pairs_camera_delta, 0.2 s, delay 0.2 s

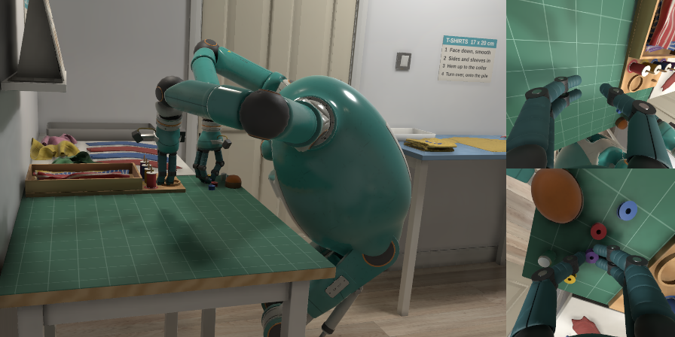R -135 28 1640, -6 97 22, -65 13 -75, 11, tips 0 -15 145, 12 12 146, -12 14 146. L -226 15 1341, -19 80 57, -27 -60 75, 26, tips 0 22 145, 12 -21 146, -12 -21 146. Base. Camera 412, 6 -97 -22

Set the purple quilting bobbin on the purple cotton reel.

R: position x=+1 y=-12 z=-3 grip=-11 thumb thumb_x=+0 thumb_y=+6 thumb_z=-2 index index_x=+0 index_y=-4 index_z=-2 middle middle_x=+0 middle_y=-5 middle_z=-2 | L: grip=+1 thumb thumb_x=+0 thumb_y=+0 thumb_z=+0 index index_x=+0 index_y=+0 index_z=+0 middle middle_x=+0 middle_y=+1 middle_z=+0 | base forward=+0 left=+0 turn_left=+0.0
